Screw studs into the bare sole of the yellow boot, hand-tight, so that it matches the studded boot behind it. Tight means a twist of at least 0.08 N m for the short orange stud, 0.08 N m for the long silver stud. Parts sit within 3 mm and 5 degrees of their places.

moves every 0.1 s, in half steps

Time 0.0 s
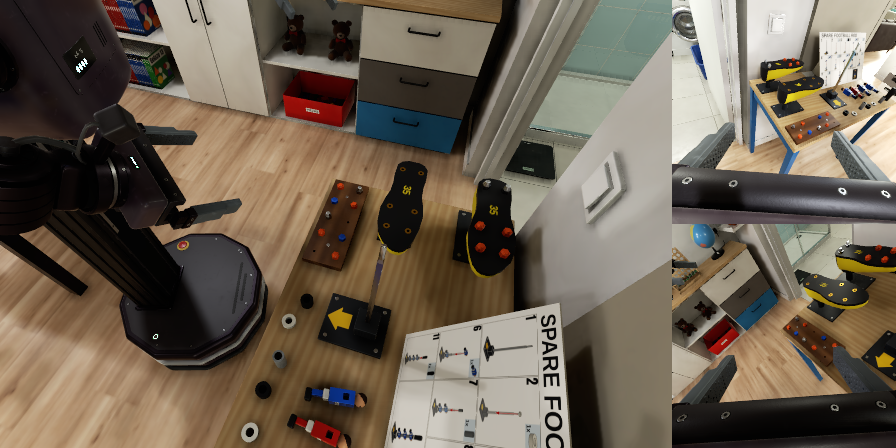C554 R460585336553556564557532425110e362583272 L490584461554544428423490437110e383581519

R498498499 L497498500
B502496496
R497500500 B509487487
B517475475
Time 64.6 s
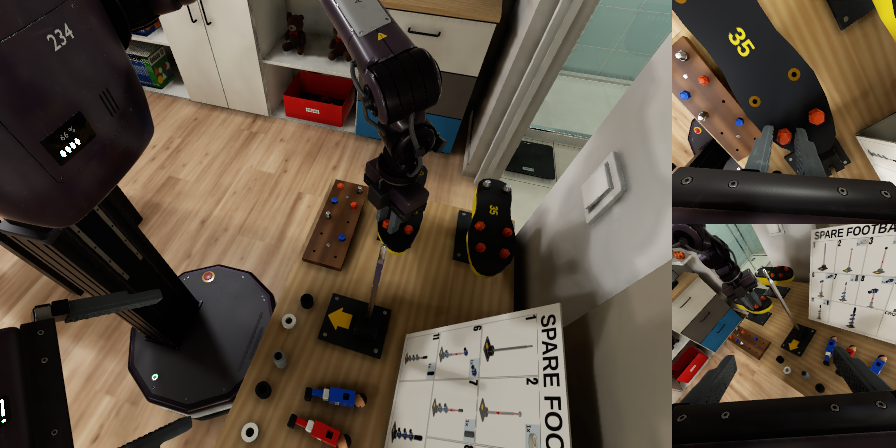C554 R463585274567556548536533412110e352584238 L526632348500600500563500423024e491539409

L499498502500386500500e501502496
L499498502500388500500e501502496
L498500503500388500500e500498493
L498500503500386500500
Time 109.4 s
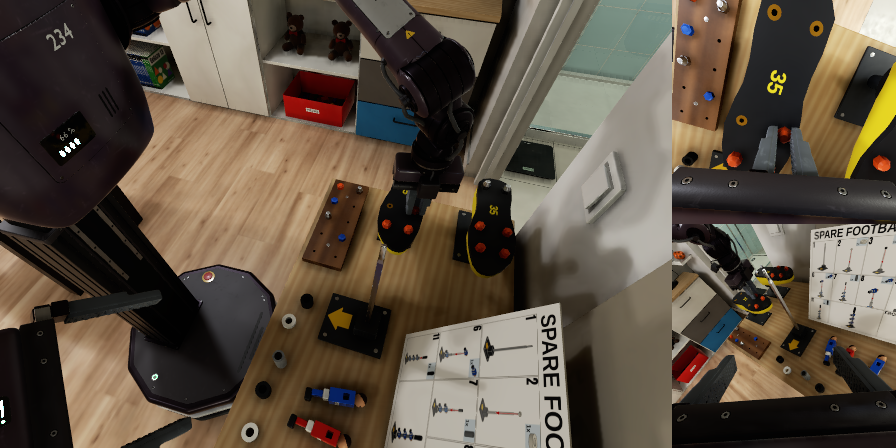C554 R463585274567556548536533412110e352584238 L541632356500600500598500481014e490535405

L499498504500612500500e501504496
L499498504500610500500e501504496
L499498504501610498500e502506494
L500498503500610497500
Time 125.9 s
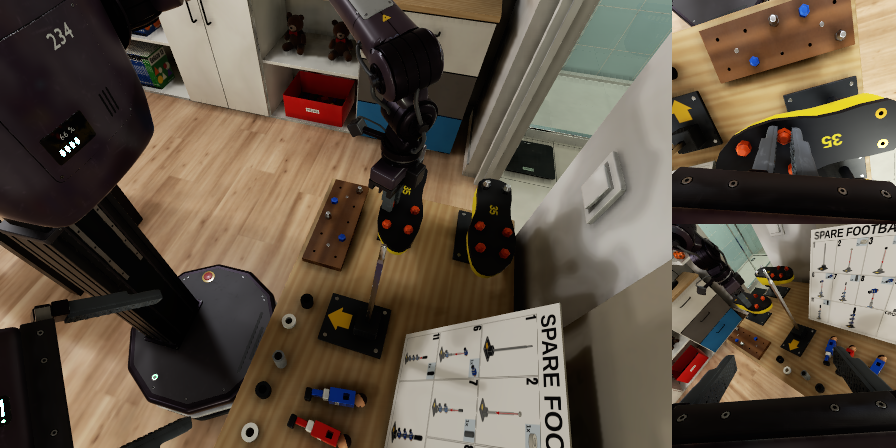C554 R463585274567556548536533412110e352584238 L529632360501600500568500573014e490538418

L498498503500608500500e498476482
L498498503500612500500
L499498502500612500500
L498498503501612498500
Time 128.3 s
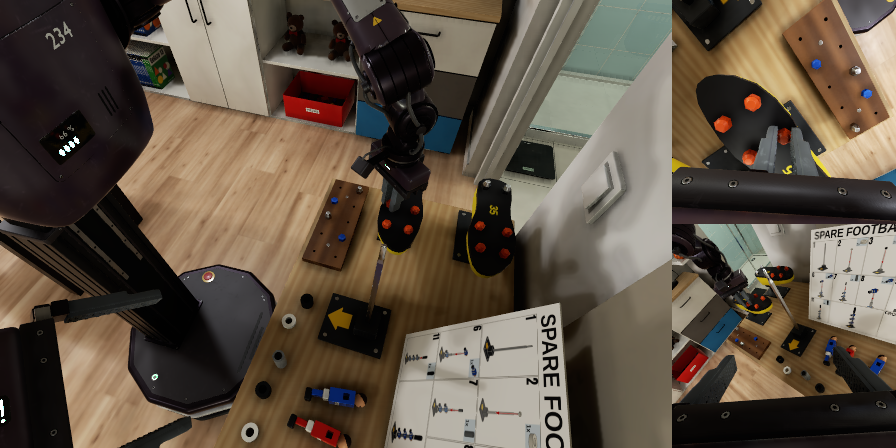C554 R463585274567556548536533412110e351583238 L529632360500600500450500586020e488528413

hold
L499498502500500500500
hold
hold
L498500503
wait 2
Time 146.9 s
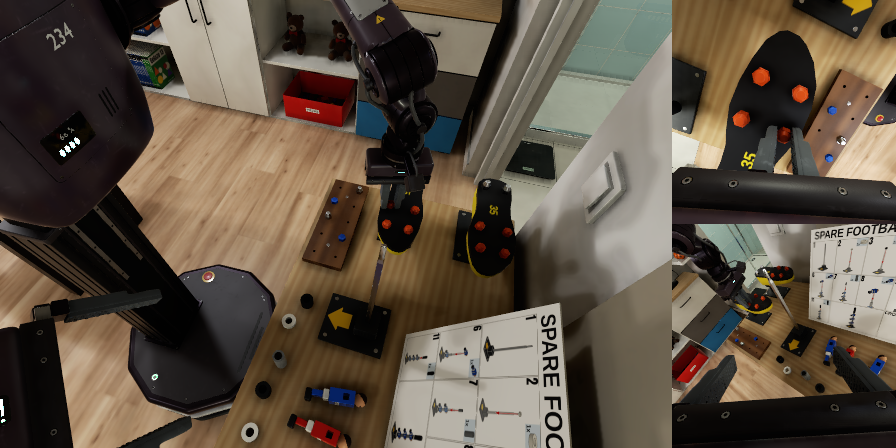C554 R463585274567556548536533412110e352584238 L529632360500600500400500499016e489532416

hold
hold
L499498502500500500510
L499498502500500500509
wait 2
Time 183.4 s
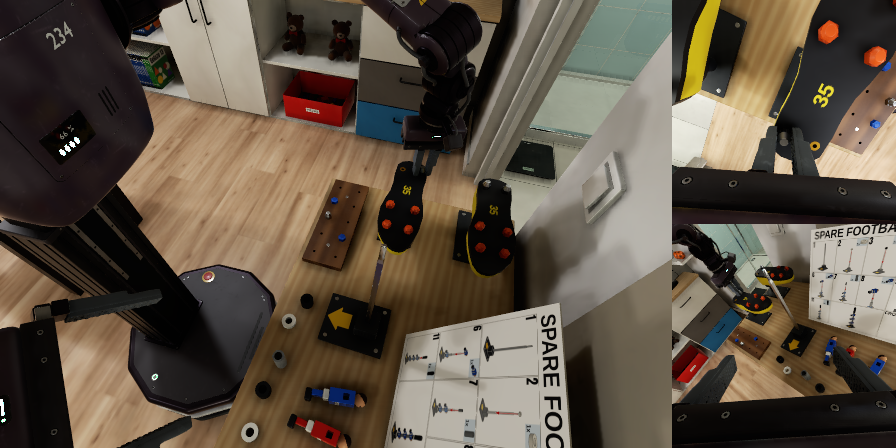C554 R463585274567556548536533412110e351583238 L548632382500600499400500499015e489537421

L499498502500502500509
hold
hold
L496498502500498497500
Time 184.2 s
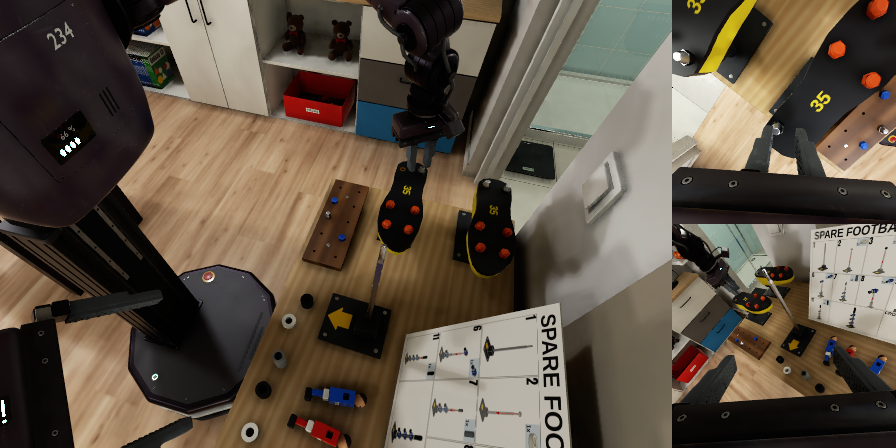C554 R463585274567556548536533412110e351583238 L544626382513599497406511467024e485535431

L422466492483428479500
L401482487479428481500
L393492486476430486500e461514563
L391498485474430492500e469512544
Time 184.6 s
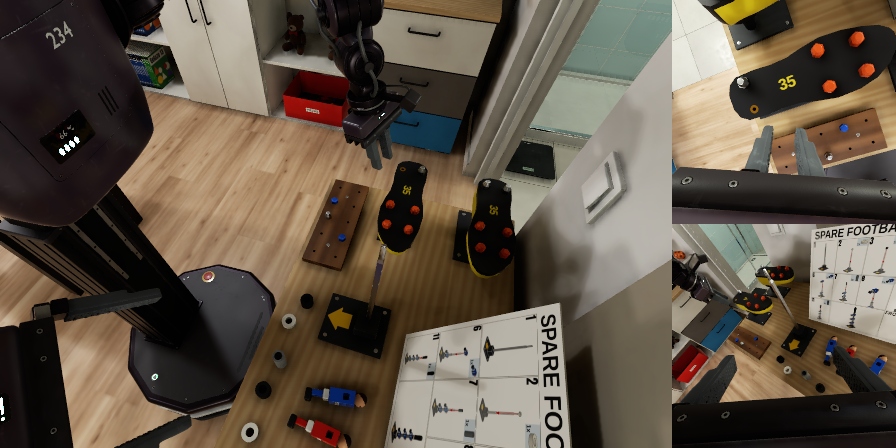C554 R462585274567556548536532412110e352583238 L523622379529595493440512421024e476537449

L389508484474430499500e481512528
L393518486474430506500
L408542489477430516500
L428570491481430521500
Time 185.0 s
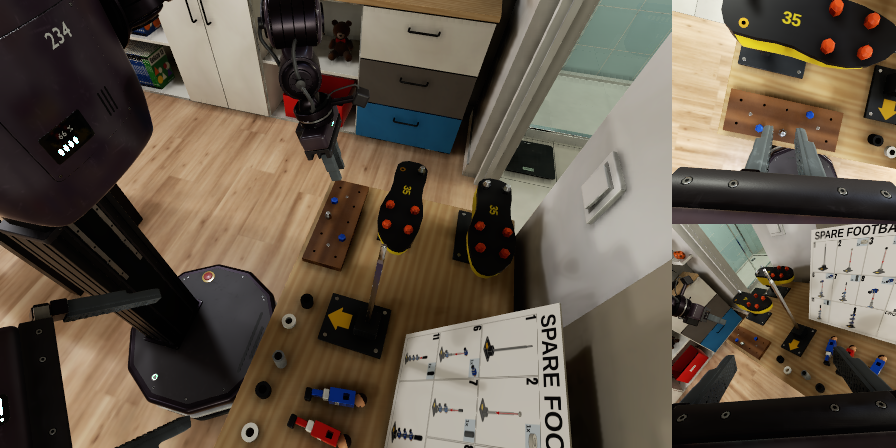C554 R462585274567556548536532412110e352583238 L502629376528596491489494401024e473541453

L456590494487428525500
L480600498491428528500e532538464
L493594500495428528500e529534462
L496576502499430529500
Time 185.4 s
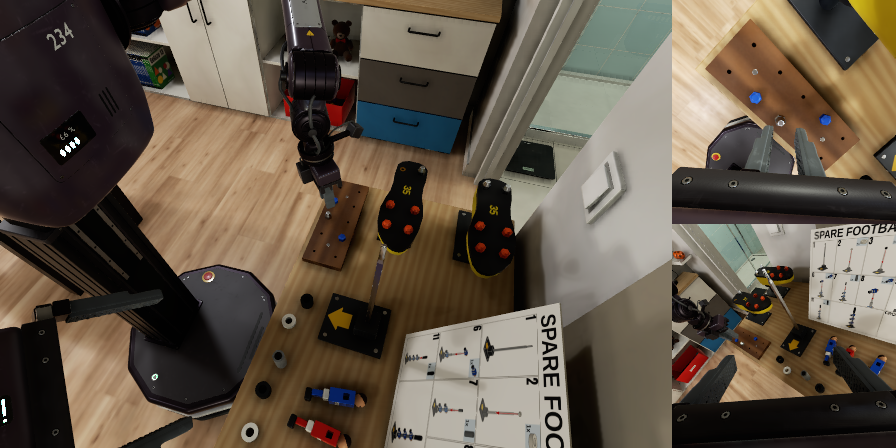C554 R463585274567556548536533412110e352583238 L498650375511599497545492411024e480549445

L499552502501440523500
L499530502503456517500
L497514500503476509500
hold
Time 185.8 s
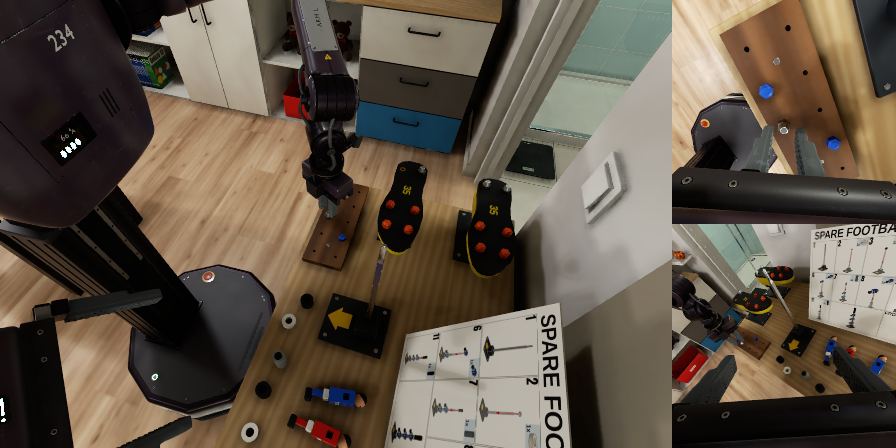C554 R463585274567556548536532412110e352584238 L497657375500600500568500427024e483554440

hold
hold
L498506503
L498516503498502499500
L499522502
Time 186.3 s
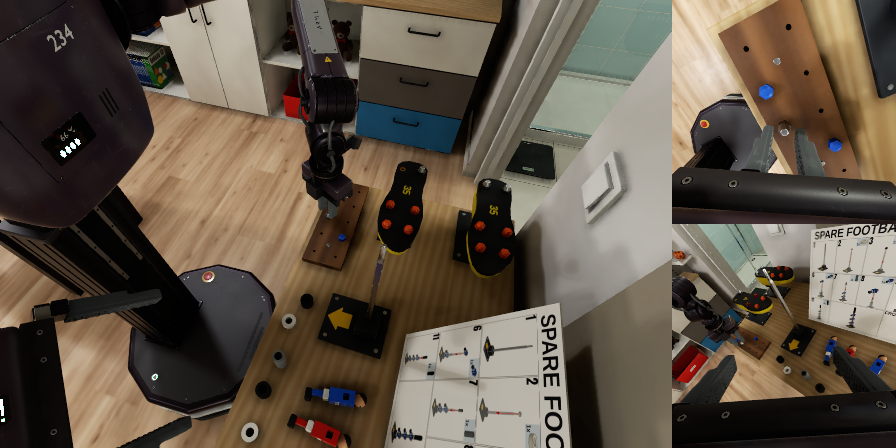C554 R463585274567556548536533412110e352584238 L497658375500600500568500427024e483555440

L499522502
L499518502
L499512502
hold
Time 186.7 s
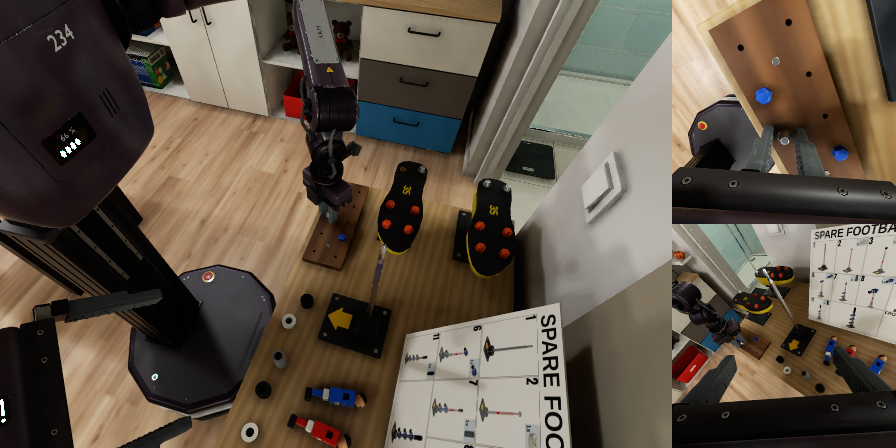C554 R463585274567556548536533412110e352584238 L497662375500600500568499426024e484557439

hold
L500498500500500500485
hold
hold
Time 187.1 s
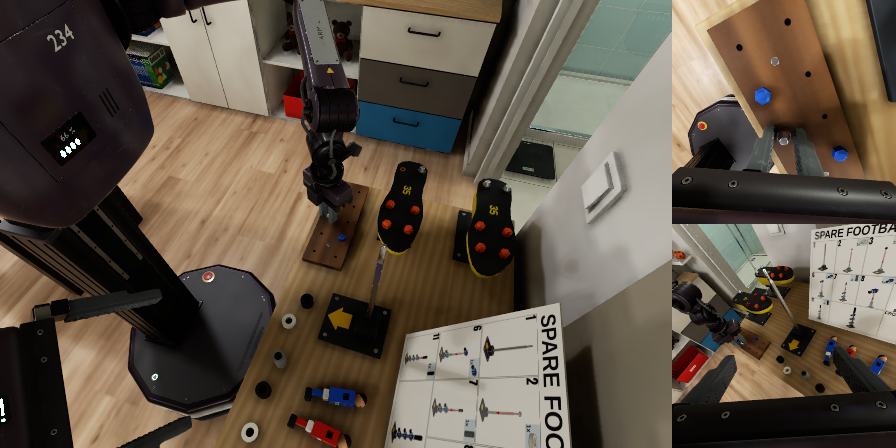C554 R463585274567556548536533412110e352584238 L497663375500600500568500426016e484557439

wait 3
L499500502500500500494
hold
hold
L496488502497484493500
L496474502492466487500
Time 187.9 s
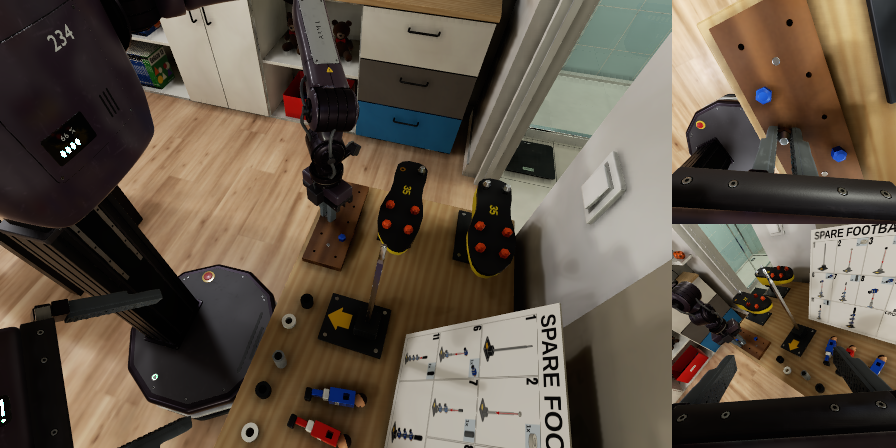C554 R463585274567556548536533412110e352584238 L497662375502600499571498430014e483557440

L499456502488452482500e479486537
L499438502487440481500e478482538
L499420502484434481500e475478539
L500408503480434483500e473474539
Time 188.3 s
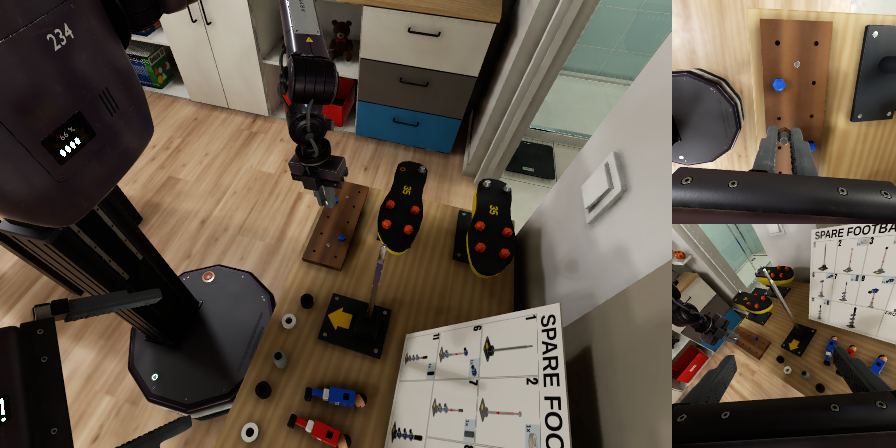C554 R463585274567556548536532412110e352583238 L497648375518598493593480468014e478553449

L508402503479436488500e477472530
L517404507480436493500e481470521
L542414513482436497500
L565434516485436504500e497470500
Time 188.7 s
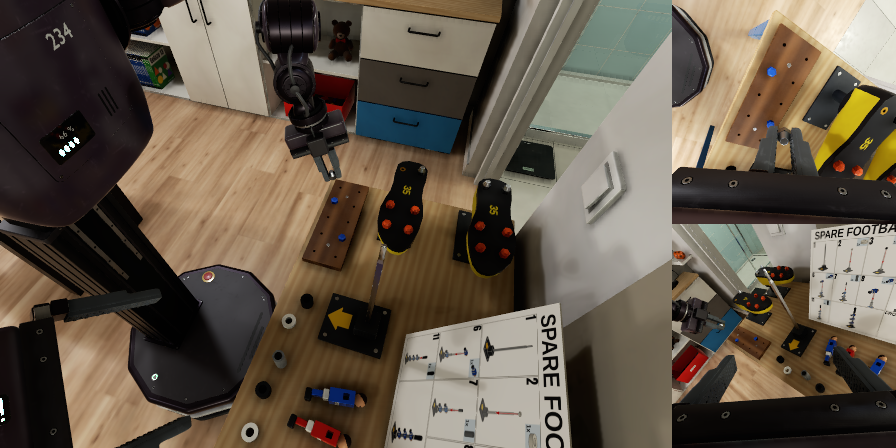C554 R462585274567556548536532412110e352583238 L502627377529595490594473519014e473547455

L583458521488436511500e507470490
L593480524489436516500e517474475
L595494525491434520500e526474462
L592500522494436523500e534464444
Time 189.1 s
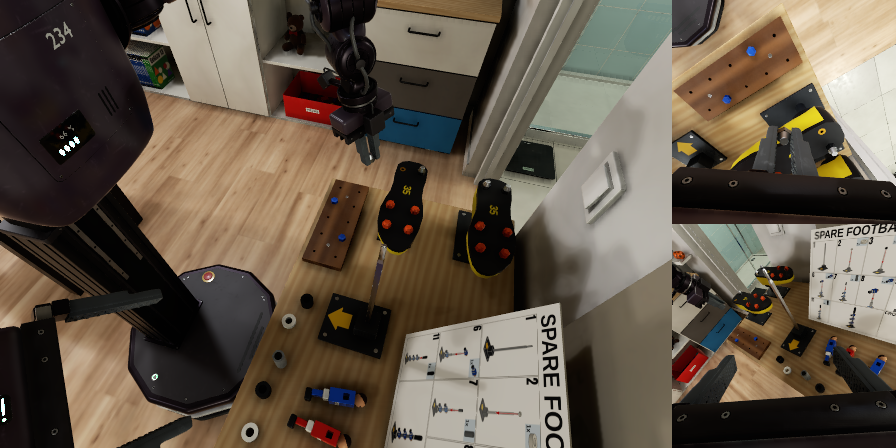C554 R463585274567556548536532412110e352583238 L523622382521598495575487565014e476541450

L581504520496436524500e536464435
L565504519498436523500e536478430
L542508513501448520500e530488440
L521512508501462516500e523494450
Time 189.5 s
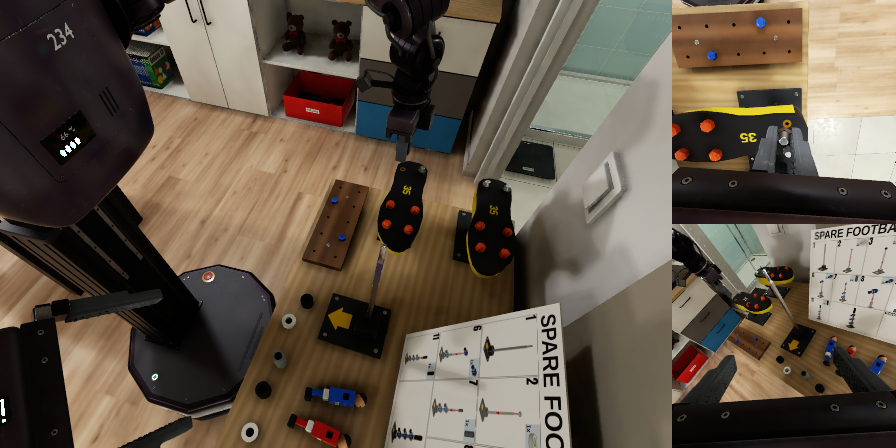C554 R463585274567556548536532412110e352583238 L537623385504600499539499592014e483535436

L507506505500478507500
hold
hold
L499500502
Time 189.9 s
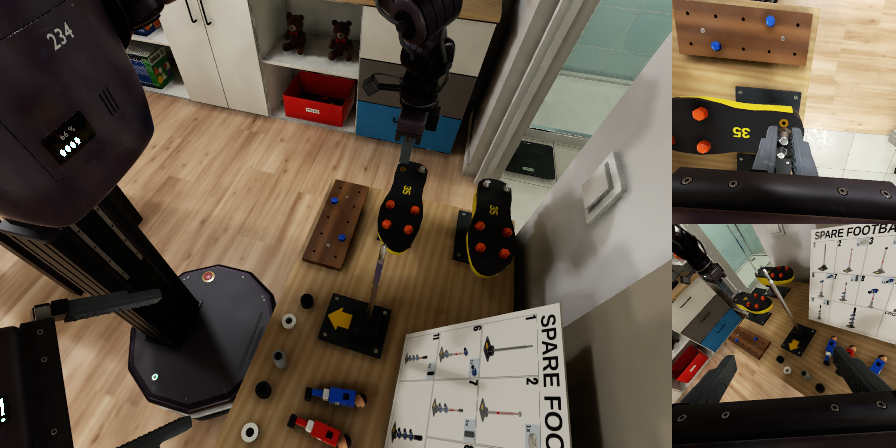C554 R462585274567556548536532412110e352584238 L538624386500600500530500595014e484535433

hold
L499508502
L499516502
L499520502
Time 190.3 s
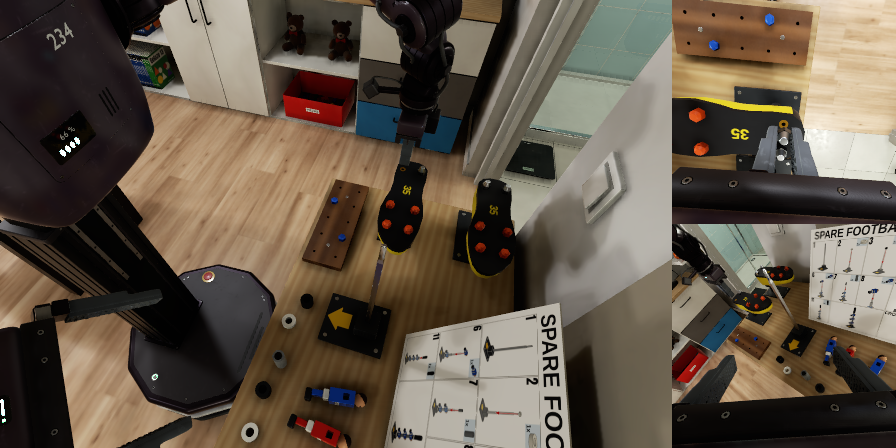C554 R463585274567556548536533412110e352584238 L539626386501600500530500595014e485536433

L497522500
L497518500
L499514502
L499510502
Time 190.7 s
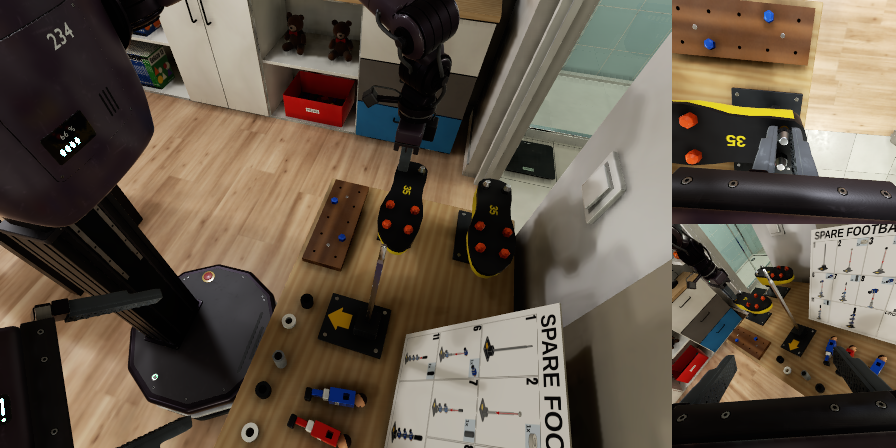C554 R463585274567556548536532412110e352584238 L539631386500600500530500595014e485538433

L497508500500508500500
L499502502500548500500
L499504502500590500500e502484487
L499504502500610500500
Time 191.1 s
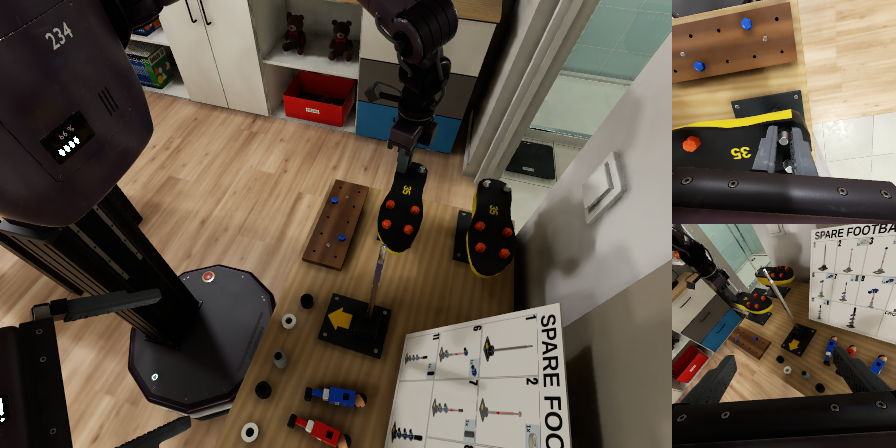C554 R462585274567556548536532412110e352583238 L539631385500600499562500579014e486536431

L499504502500614500500
L498504503501614498500e500492493
L498504503501614498500e501504498
L498504503500614500500
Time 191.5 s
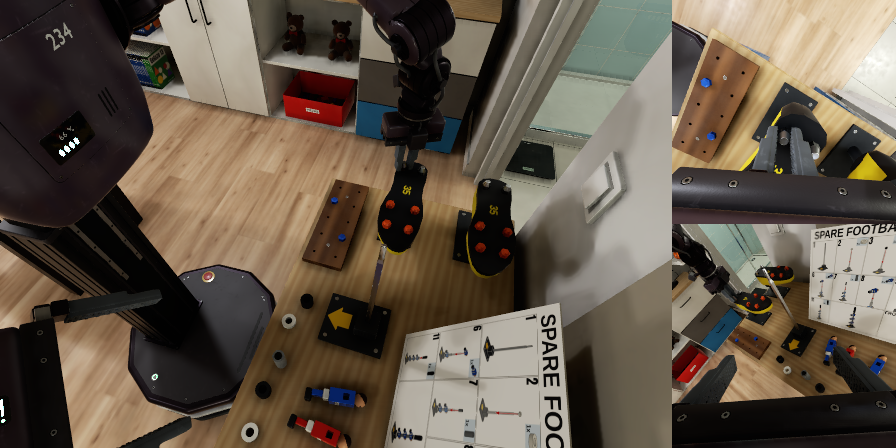C554 R462585274567556548536533412110e352584238 L539631385500600500600500504014e485534430

L499504502500612500500e502504497
L499504502500612500500
L499504502500614500500e501504498
L499504502500614500500e502508501
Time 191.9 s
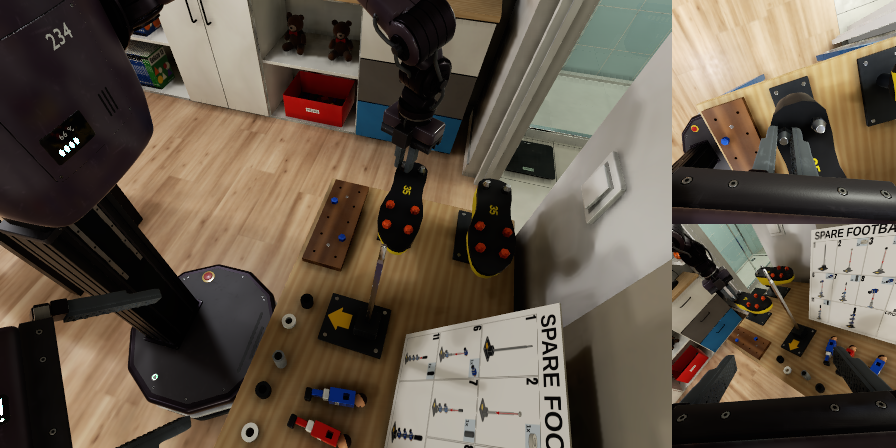C554 R462585274567556548536532412110e352584238 L539631385500600500568500427014e485534430

L499502502500614500500
L499502502498612499500e500506503
L499502502498614499500
L499502502500614500500e501504498
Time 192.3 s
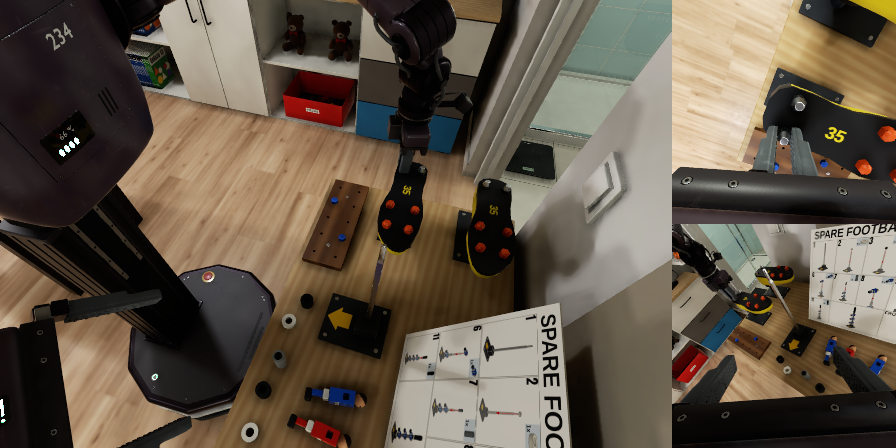C554 R463585274567556548536533412110e352583238 L539632385500600500488500401014e485534430

L499502502500612500500
L499502502498612499500e501502498
L499500502498614499500e502506501
L499500502500614500500
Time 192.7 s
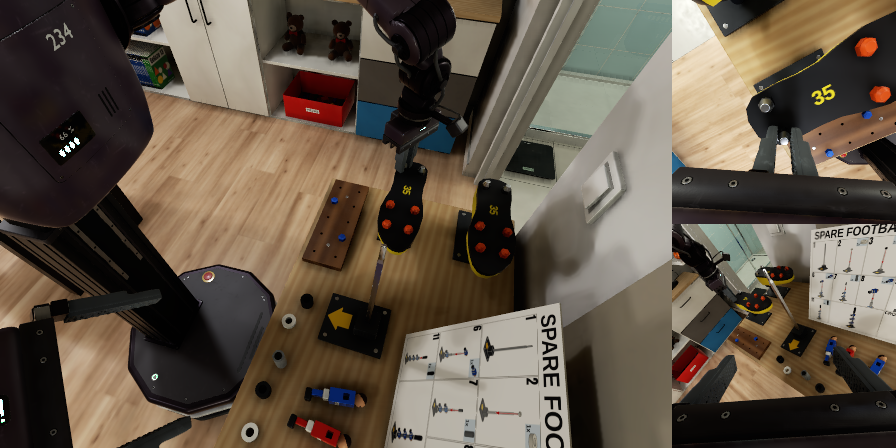C554 R463585274567556548536532412110e352583238 L539632386500600500416500445014e485534430

L499498502500612500500e501502498
L499498502498612499500
L499496502498612499500
L499496502501612498500
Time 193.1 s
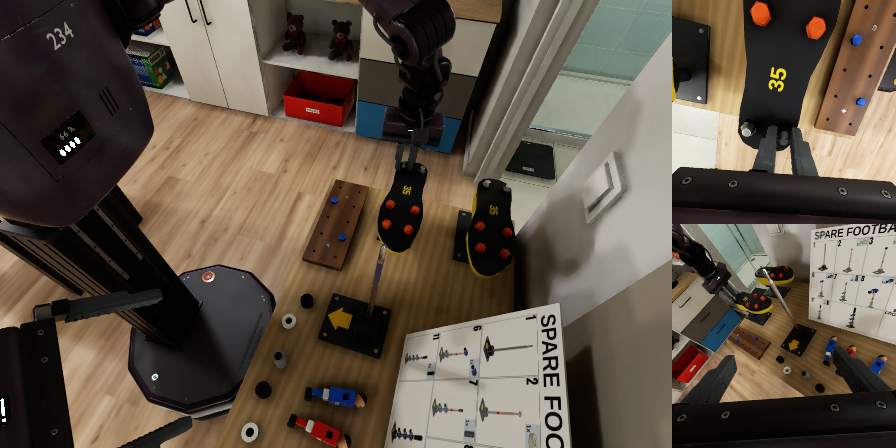C554 R463585274567556548536532412110e352583238 L539632386500600499404500528014e485533430

L499494502501604498500
L499494502500564500500
hold
hold
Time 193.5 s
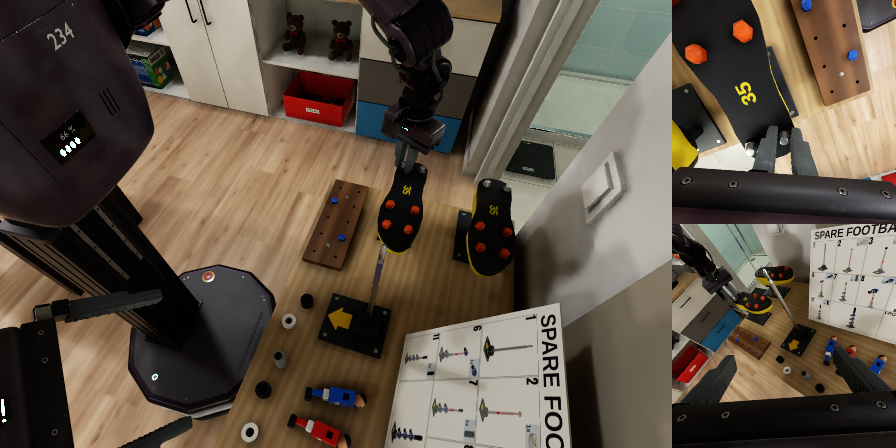C554 R463585274567556548536533412110e352584238 L539632386500600500429500571014e485530428

hold
L499494502500500500510
hold
hold
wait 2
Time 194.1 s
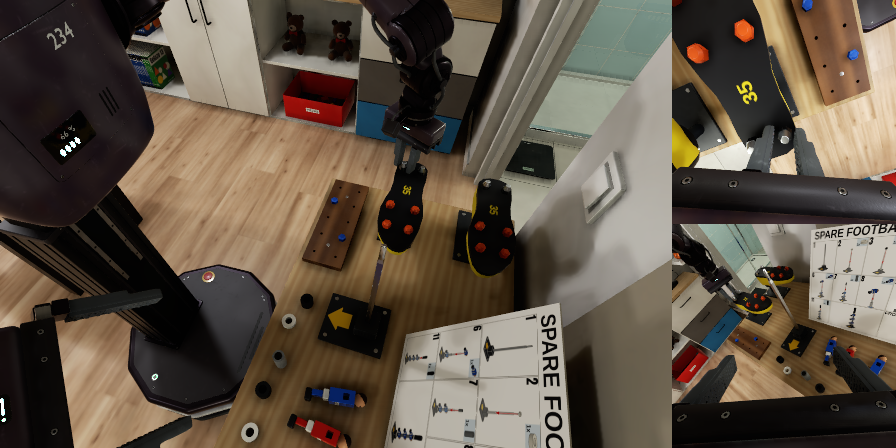C554 R463585274567556548536532412110e352584238 L539631386500600500429500571024e485530428

hold
L496504502500474500500
L496508502500428500500
L499508502500398500500
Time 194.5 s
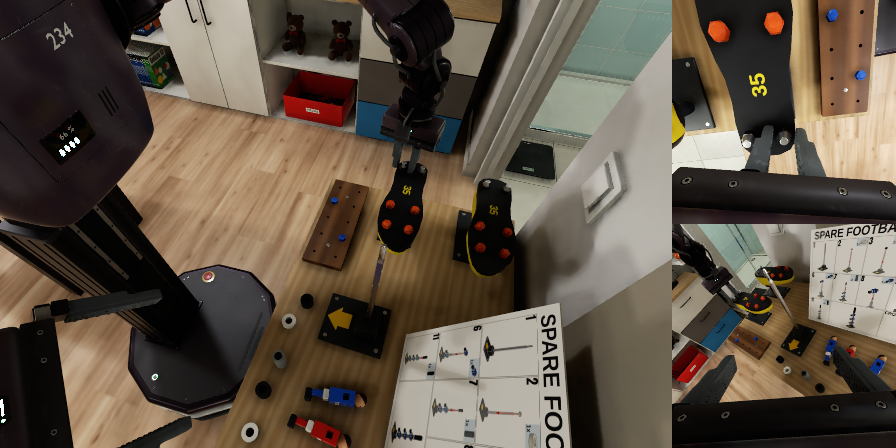C554 R463585274567556548536533412110e352583238 L539632386500600500409500540024e485532429

L499502502500388500500
L496500502500388500500
L496498502500388500500
L497498500500388500500
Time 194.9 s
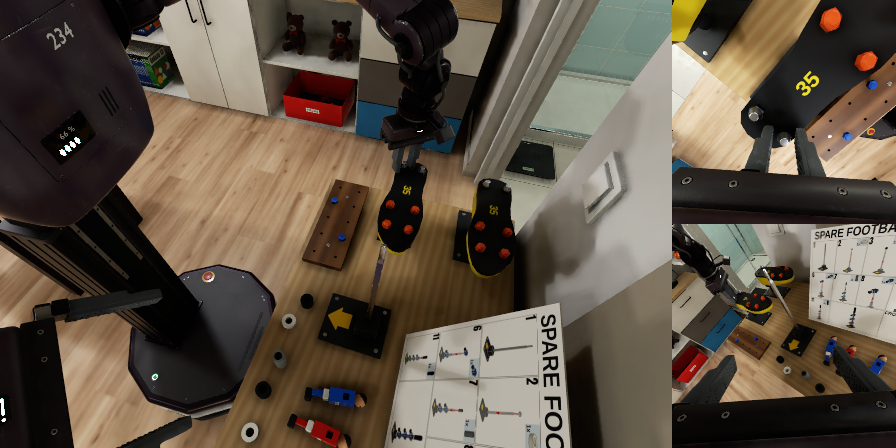C554 R463585274567556548536532412110e352583238 L539632386500600500410500456024e486538432

L499500502500386500500
L499500502500386500500
L497500500500388500500e501504498
L497498500500388500500
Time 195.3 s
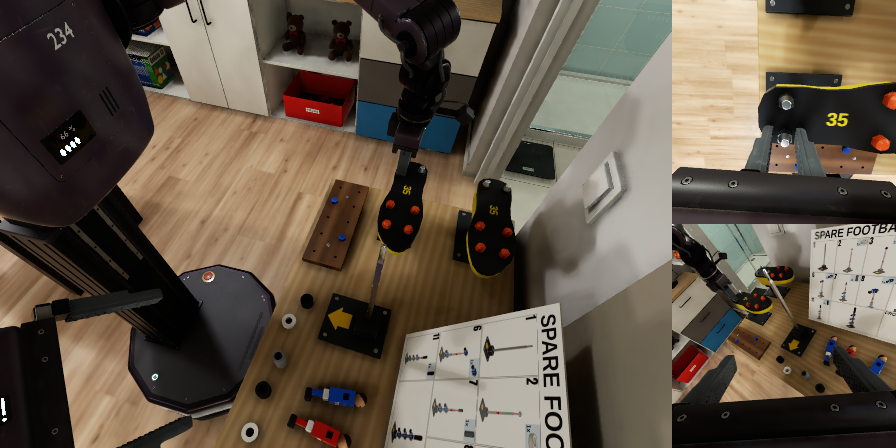C554 R463585274567556548536533412110e352584238 L539632386500600500475500403024e486541433

L497496500500386500500e501496496
L498500503500386500500
L499498502500388500500e503496492
L499500502500388500500
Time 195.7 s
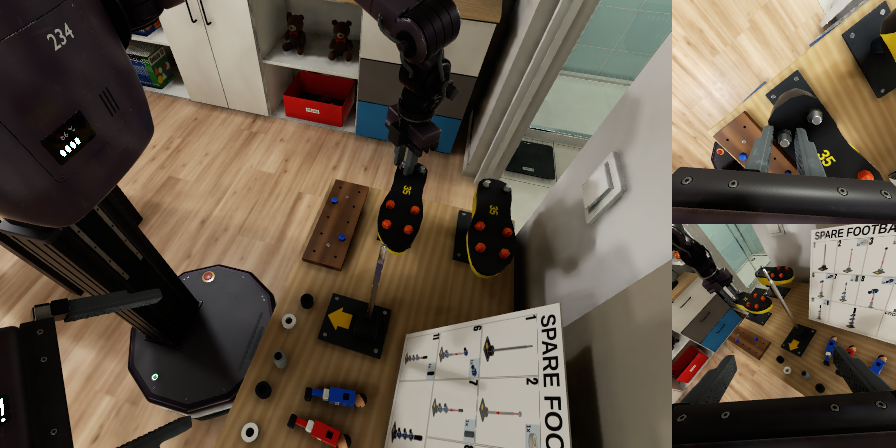C554 R463585274567556548536532412110e352584238 L539632386500600500558500419024e486541433

L497498500500388500500e502504497
L496500502500386500500e502496494
L499498502500386500500
L497498500500388500500e503500492
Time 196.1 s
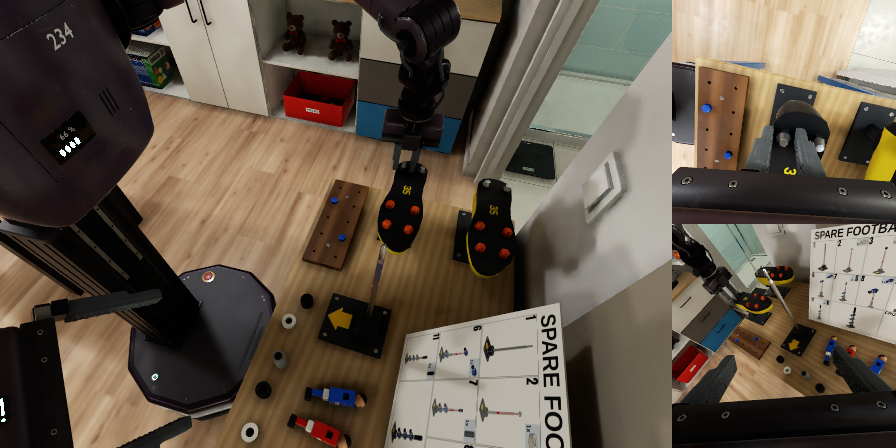C554 R463585274567556548536533412110e352584238 L539632386500600500600500493024e486541433

L497500500500388500500e502496494
L499498502500388500500e503496492
L499498502500386500500
L499498502500386500500e502506497
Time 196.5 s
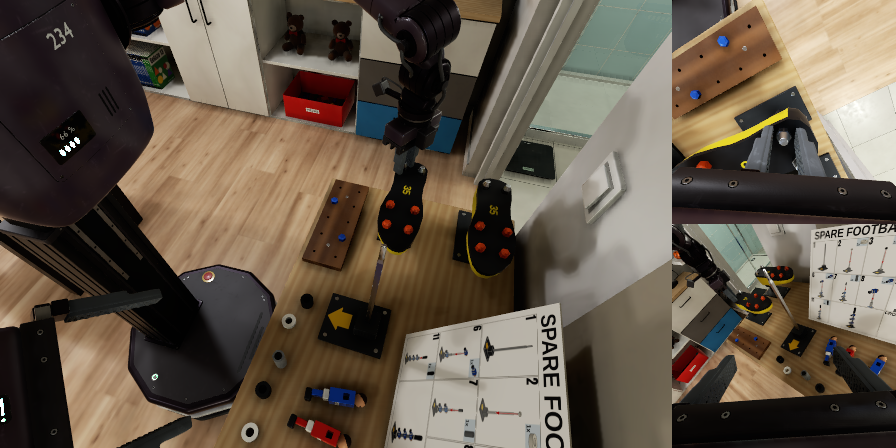C554 R463585274567556548536532412110e352583238 L539632385500600500570500572024e486541433

L496500502499386502500e501504498
L497498500500414500485e502496494
L499500502500460500500
hold
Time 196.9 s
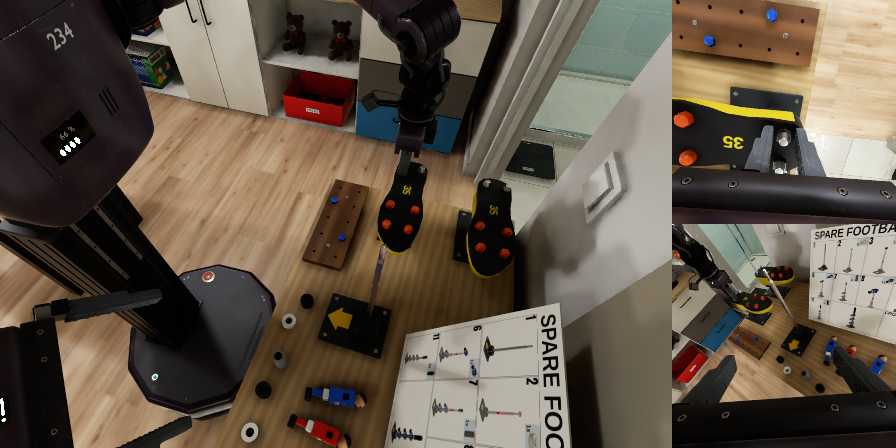C554 R463585274567556548536533412110e352584238 L539632386500600500526500597023e486541433

hold
hold
hold
L498498503500526500500
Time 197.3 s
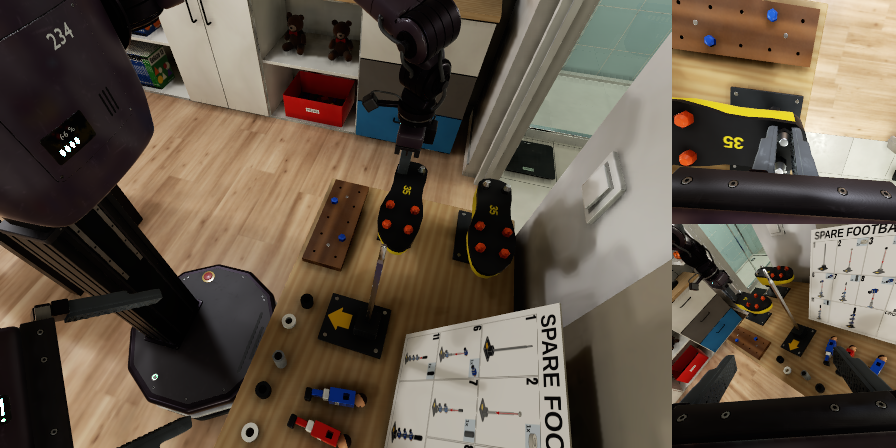C554 R463585274567556548536533412110e352584238 L539632385500600500529500596015e486541433

L499498502500572500494
L499498502500602500500
L499498502498610499500e500478490
L498498503500612497500
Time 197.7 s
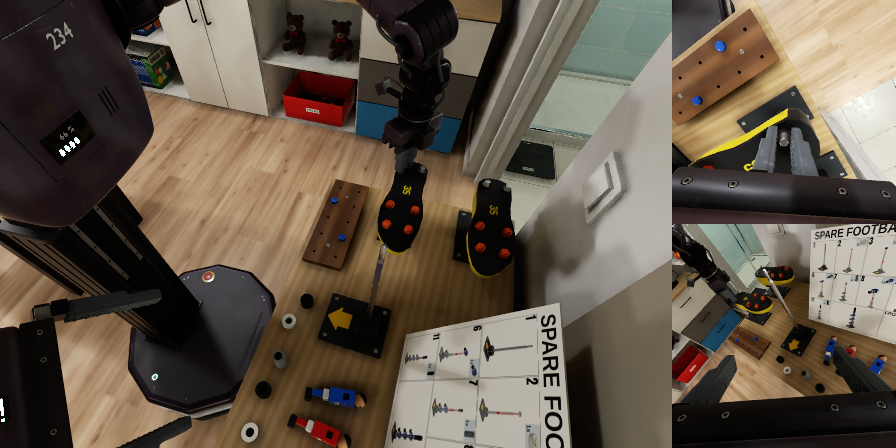C554 R463585274567556548536532412110e352583238 L539632385500600499587500549014e486538432

L498498503501612498500
L498498503500612500500
L499498502500612500500e501494491
L499498502501612498500e503506495
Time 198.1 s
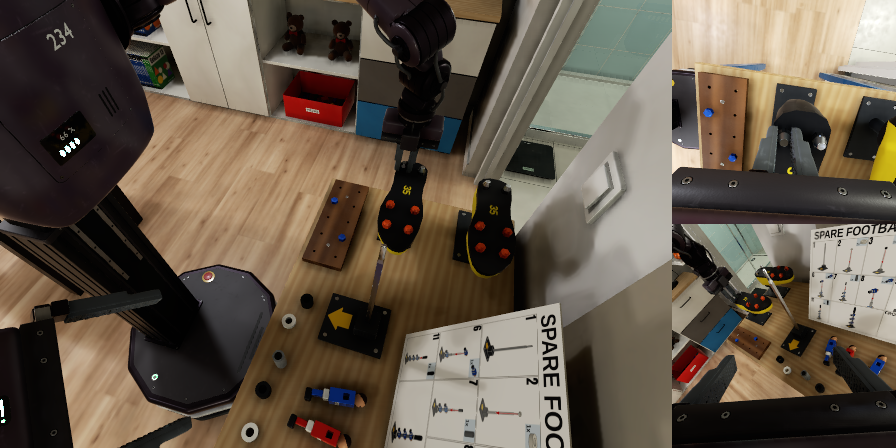C554 R463585274567556548536533412110e352584238 L539632385500600500594500465014e485535430

L499498502501612498500
L499498502500612500500e501498496
L499498502498612499500
L499498502498612499500e501502498
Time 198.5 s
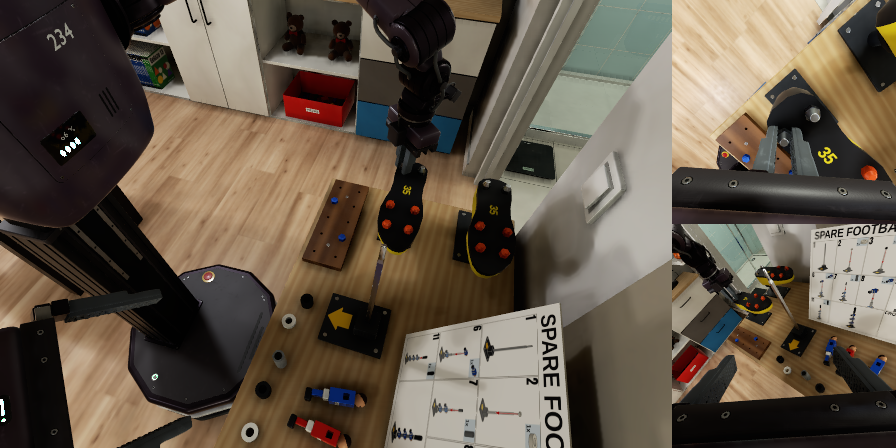C554 R463585274567556548536533412110e352584238 L539632385500600500534500406014e485534430

L499498502501612498500e503508500
L499498502500612497500
L499498502498612499500e501502498
L499498502500612500500
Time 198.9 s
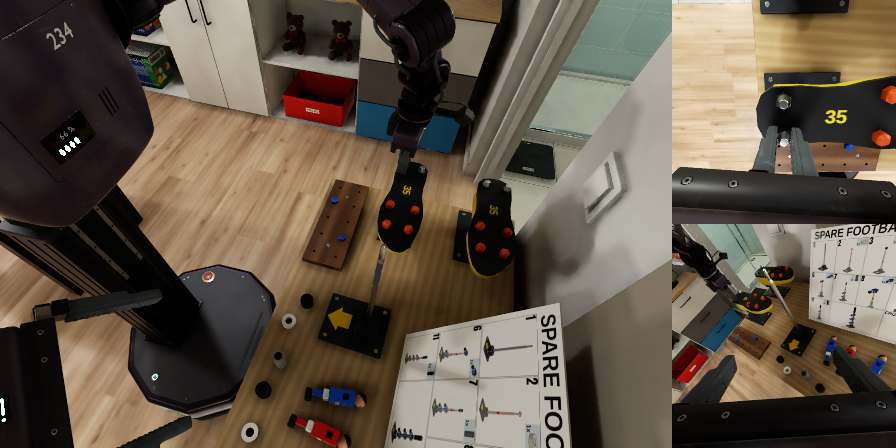C554 R463585274567556548536533412110e352583238 L539632386500600500451500413014e485535431

L499498502500614500500e502504497
L499498502500612500500e503510500
L499498502500612500500
L499498502498612499500e501498496
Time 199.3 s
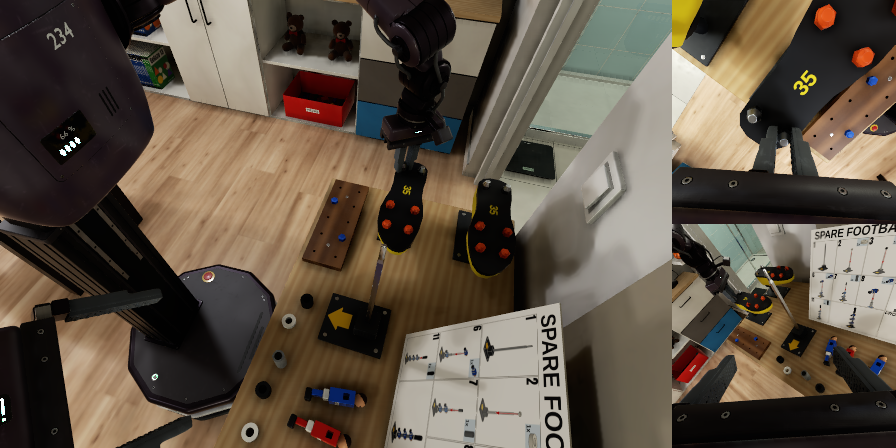C554 R463585274567556548536533412110e352583238 L539632386500600500402500482014e486535430

L499498502500612500500
L499498502500612500500
L499498502498612499500
L499498502500586500510
